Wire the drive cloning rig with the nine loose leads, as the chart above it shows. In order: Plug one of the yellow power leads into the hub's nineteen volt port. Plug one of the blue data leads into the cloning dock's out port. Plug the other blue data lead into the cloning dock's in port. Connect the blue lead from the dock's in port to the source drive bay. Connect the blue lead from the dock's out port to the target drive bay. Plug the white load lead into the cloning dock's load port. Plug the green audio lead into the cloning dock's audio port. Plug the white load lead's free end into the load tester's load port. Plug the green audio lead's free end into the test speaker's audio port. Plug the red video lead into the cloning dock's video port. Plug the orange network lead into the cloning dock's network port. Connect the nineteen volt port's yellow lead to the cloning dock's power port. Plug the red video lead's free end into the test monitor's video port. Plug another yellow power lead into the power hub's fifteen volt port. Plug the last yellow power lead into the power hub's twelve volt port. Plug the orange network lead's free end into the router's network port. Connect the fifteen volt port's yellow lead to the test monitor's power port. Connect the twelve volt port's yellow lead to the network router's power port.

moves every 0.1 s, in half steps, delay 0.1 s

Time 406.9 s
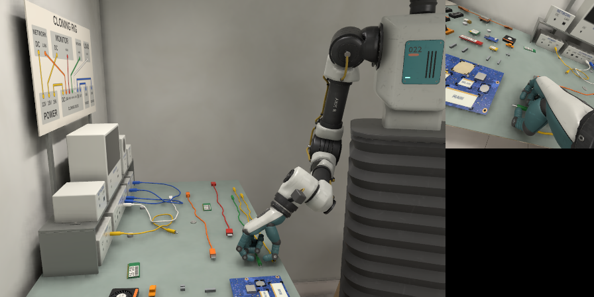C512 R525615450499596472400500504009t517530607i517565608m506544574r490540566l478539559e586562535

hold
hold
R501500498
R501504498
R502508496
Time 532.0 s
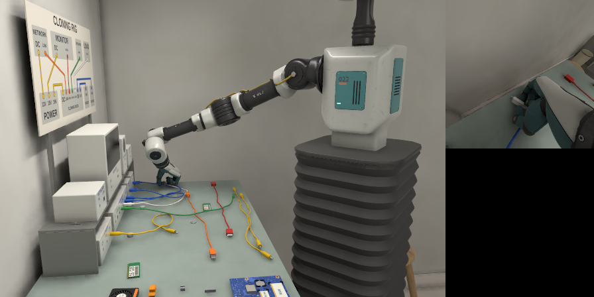C512 R439618613471593521575509566000t518534605i519556606m506543572r490540564l479539558e505535588

R505498498i500499500m500500497r500500497l501500497
Rm500500497r500500497
R504500500500502500500i500498500m500500497l500500498
Rt500503499m500500497r500501498
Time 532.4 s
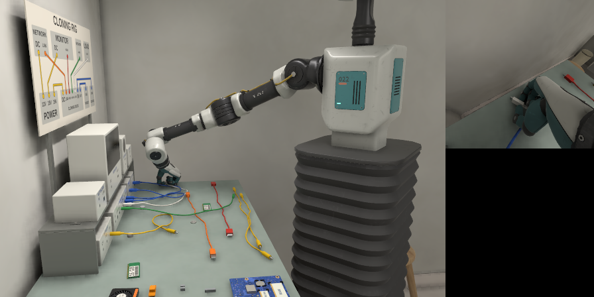C512 R440618613471593521575509566000t517535606i519556606m506544569r490540561l479539555e505535588

Rl500501499
R503498497i500498500m500501498l500501499
Rt501504498i501497499m500501498r499501498l500501498
Rt501505498m500501498
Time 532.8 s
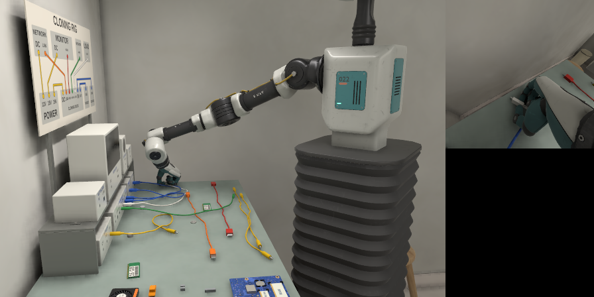C512 R440618613471593521575508565000t517535606i519555606m507544566r490541559l479540553e505536588

Rt501506497i501496498m500500498r500501498
Ri500495498m500500498l500501499
Rr500501499
Rt501506497
Rt501507497i501495498r499501499
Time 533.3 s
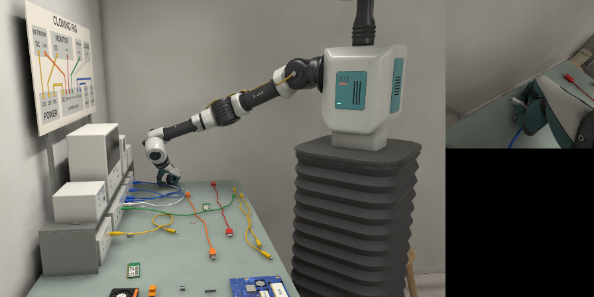C512 R440618613471593521575508565000t517535606i519554606m507545563r490542557l478542551e505536588

hold
hold
hold
hold
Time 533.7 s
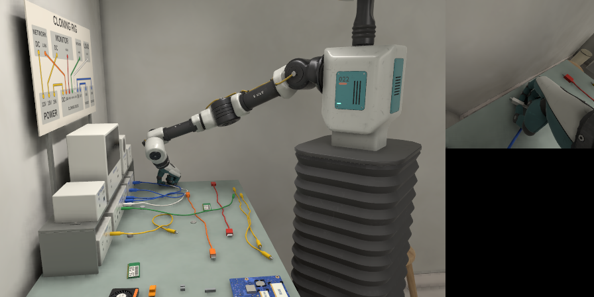C512 R440618613471593521575508565000t517536606i519554606m507545563r489543556l478542551e505536588

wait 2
R503484497500498500500
R502474494499496502500
R506474487501486503500t501505498i501495498
R510482476503476503500t500503499i500497499
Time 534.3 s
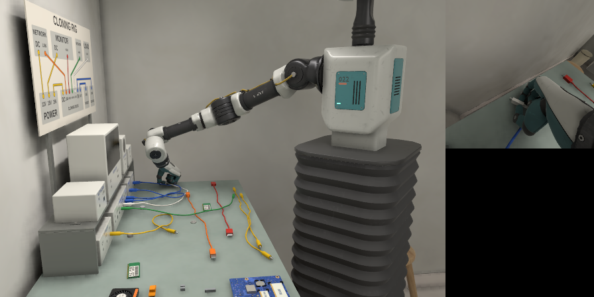C512 R440616613471593521575509566000t517536606i519554607m507545563r489543556l478542551e505534590

R514490467506466502500t501502499i500498499m500500501r500500501
R517494461506462502500t500503498m500500502l501499501
R517496460505462504500
R517496461503464503500t500504499i500497500m500500502r500500501
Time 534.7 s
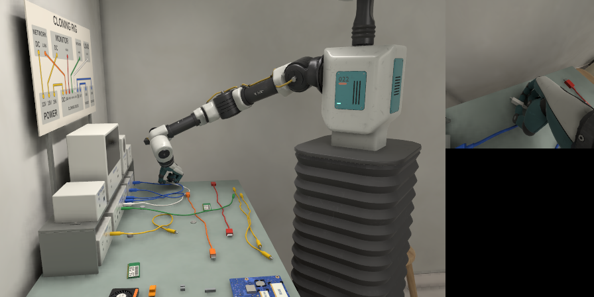C512 R441615607465592517560508580000t518535606i519555607m507545564r490542557l478542552e508528597

R518498468503470503500t500504498i500497499
R519502476502476501500t500504499l500500501
R521506481502480501500
R523508482503484499500
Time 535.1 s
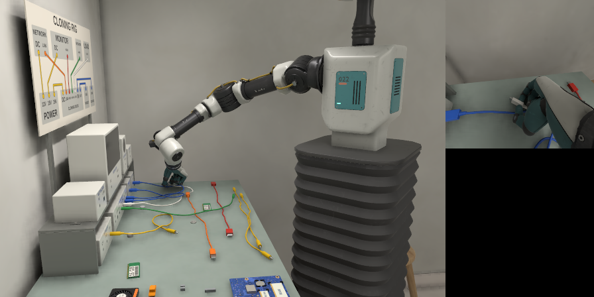C512 R444615601460591511542507591000t517535606i519555607m507544565r490542558l479541552e508522600

R524508484503486499500
R523506486501488498500m500500501r500500501
R515502491t500501499i500500499m500500502r500500502l501500501
Rt499497501i499506500m500499505r500498503l500500502
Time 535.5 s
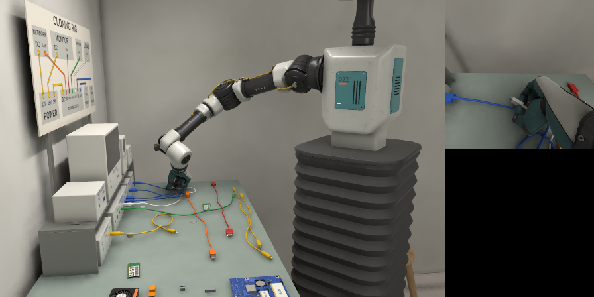C512 R448617598459591508532506595000t518535607i519555607m507544566r490542558l478541553e508520601

Rt499494501i499509500m500501505r500499503l501498504
Rt499493502i499508501m500500506r500497504
Rt499495500m500499504l500499504
Rr500499503l500500502
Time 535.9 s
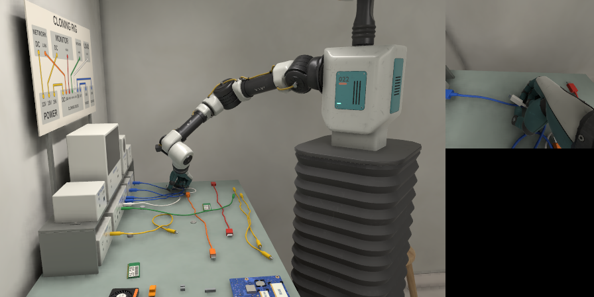C512 R449618597460591507531506595008t518530607i518563607m507545571r490540562l479539557e508520601

Rt500500499l500500502
Ri500502500
Ri499502501r500501501
Ri499502501
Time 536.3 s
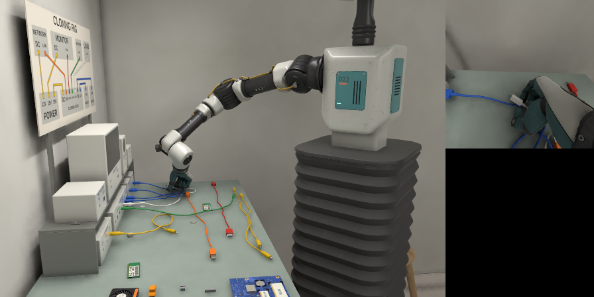C512 R449618597460591507531506595009t518529607i518564607m507543574r490539565l478539559e508520601

hold
R503498499
hold
R503494499500498500500
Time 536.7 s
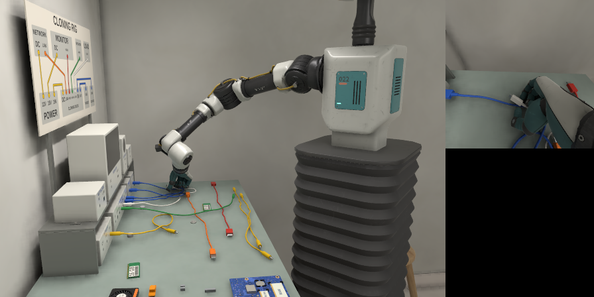C512 R449618597460591508531506595010t518529607i518564608m507543574r490540566l478539560e508520601

R503482499
R504472502502498501500
R513470499502494501500
R519480497502492501500i500499500e449418447
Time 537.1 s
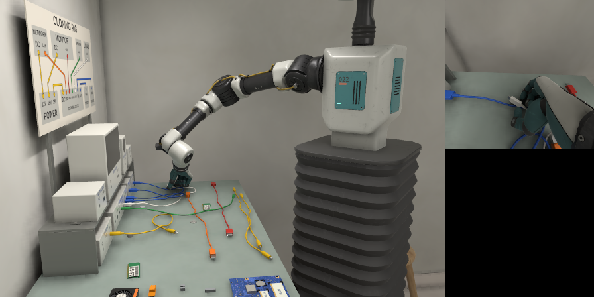C512 R449616598460591507530506595010t518529607i517566608m507543574r490540566l478539560e506515600

R518492494e455442444
Ri500499499e477476468
R505496498
hold
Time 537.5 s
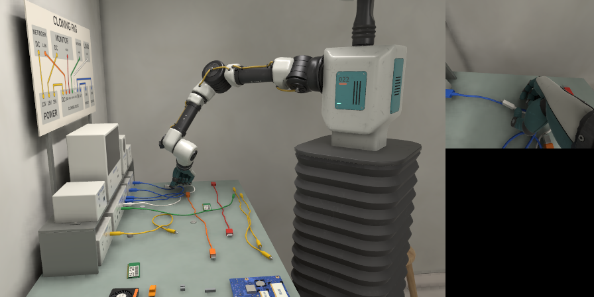C512 R452614597459591507527505596010t518529607i517565608m507543574r490540566l478539560e498503590

hold
hold
hold
hold
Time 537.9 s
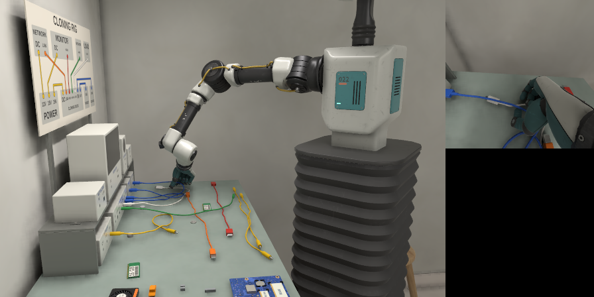C512 R452614597459591507527505596010t518529607i518565608m507543574r490540566l478539560e498503590

R504494500
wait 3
Rt500505500i501495500
hold
Ri501495500
Ri500495500
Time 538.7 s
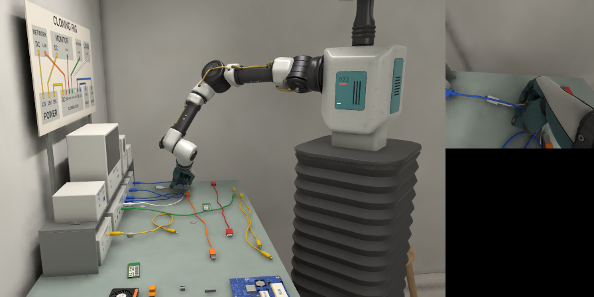C512 R452614597459591507527505596005t518532607i518561608m507543574r490540566l478539560e498503590

Rt500501500i500495501
Rt500502500i501495500
Rt500503500i501495500
Rt500503500i501495500
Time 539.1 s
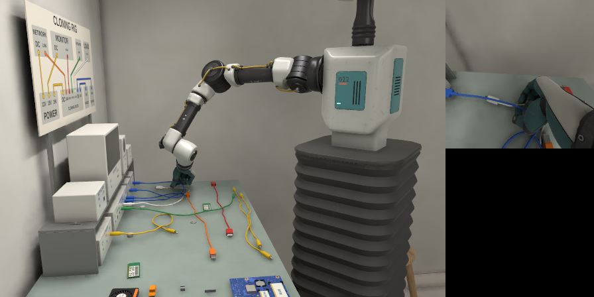C512 R452614597459591507527505596000t518535607i519555608m507543574r490540566l478539560e498503590

Rt500503500i500497500
Rt500503500
R497488501502500501500t500504499e516516524
R491484501504506502500t500505499
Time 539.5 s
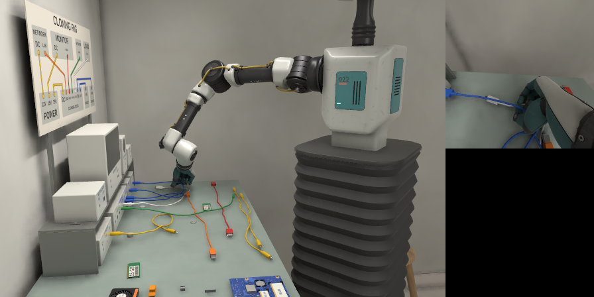C512 R452614597459591507527505596000t518538607i519551608m507543574r490540566l478539560e498503590

R492492488503510499500t500501499i500498499
R492500473503514497500t500502499i501496498m500501498r500500498l501500498
R488504462503516497500t500504497i501494496m500500497r500500497l501500497
R484502461505518498500t501506496i502493495m500500497r500500497
